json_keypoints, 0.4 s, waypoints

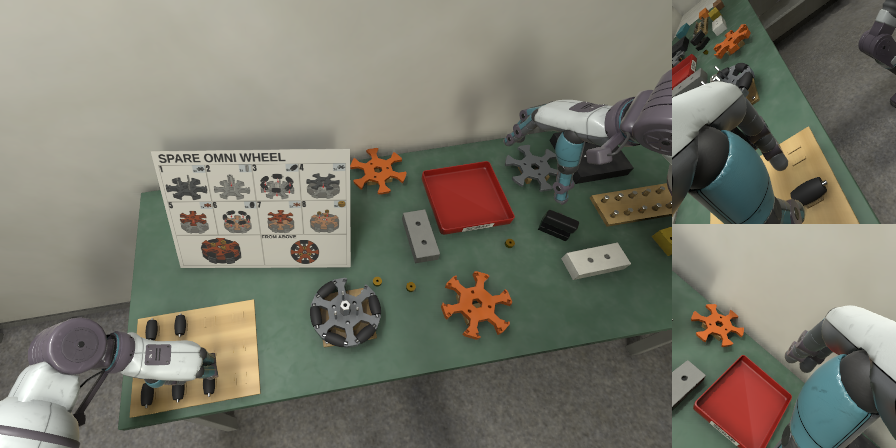R 704 -341 1105, 0 0 -100, 100 0 0, 119, tips 21 -14 152, 30 130 154, 6 130 155. L 642 378 863, 0 0 -100, 20 98 0, 20, tips 21 -30 153, 22 -87 155, 9 -54 93. Base. Camera 396 148 1687, 48 -16 -86, -36 -93 -3
{"right": {"points": [704.1, -341.3, 1224.6, 634.8, -341.4, 1104.5, 773.8, -341.4, 1104.7], "thumb": [21.4, -13.7, 151.9], "index": [29.9, 129.6, 153.6], "middle": [5.7, 130.3, 154.5]}, "left": {"points": [641.5, 377.7, 983.3, 645.7, 397.3, 863.3, 637.7, 357.8, 863.3], "thumb": [21.2, -29.8, 153.2], "index": [22.3, -86.5, 155.2], "middle": [8.7, -54.3, 92.9]}, "base": [0.0, 0.0, 0.000]}

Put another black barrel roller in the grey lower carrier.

{"right": {"points": [703.8, -341.8, 1224.7, 634.4, -341.8, 1104.6, 773.4, -341.8, 1104.7]}, "left": {"points": [641.3, 378.5, 973.2, 645.7, 399.1, 853.3, 637.5, 358.9, 853.1], "thumb": [21.0, -30.2, 153.2], "index": [22.1, -86.5, 155.2], "middle": [8.7, -54.9, 92.4]}, "base": [-0.3, -0.2, 0.000]}
